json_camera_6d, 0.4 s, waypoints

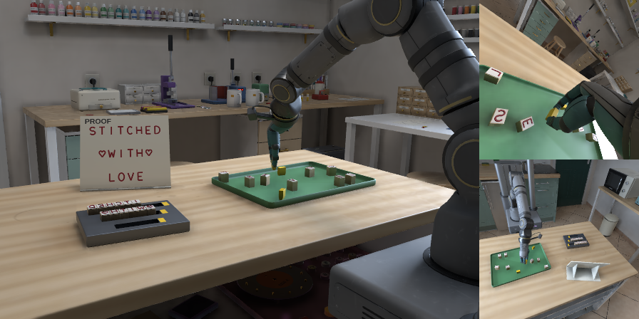R 82 3 1123, -2 98 22, -6 -22 97, 7, tips 13 24 104, 13 51 105, 6 37 60. Base. Camera 307, 1 -97 -22
{"arm": {"position": [0.082, 0.003, 1.123], "rotation": [-0.998, -0.004, -0.058, -0.056, -0.220, 0.974], "gripper": 0.007, "thumb": [0.013, 0.024, 0.104], "index": [0.013, 0.051, 0.105], "middle": [0.006, 0.037, 0.060]}, "base": [0.000, 0.000, 0.000]}

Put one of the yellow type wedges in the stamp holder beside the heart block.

{"arm": {"position": [0.022, -0.006, 1.043], "rotation": [-0.987, 0.026, -0.160, -0.162, -0.213, 0.963], "gripper": 0.000, "thumb": [0.014, 0.039, 0.100], "index": [0.015, 0.038, 0.101], "middle": [0.006, 0.037, 0.056]}, "base": [0.000, 0.000, 0.000]}
